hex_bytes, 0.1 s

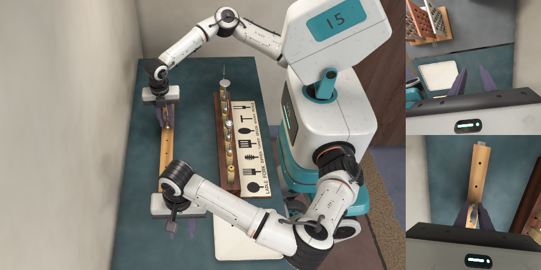R -137 1046 979, 6 100 0, 100 -6 3, 26. L -57 927 464, 0 100 0, -100 0 -3, 40. Base. Camera 1106, 0 75 66, 100 0 0

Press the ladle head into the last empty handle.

800800800800800800FFD800800800800800800B0A800800800
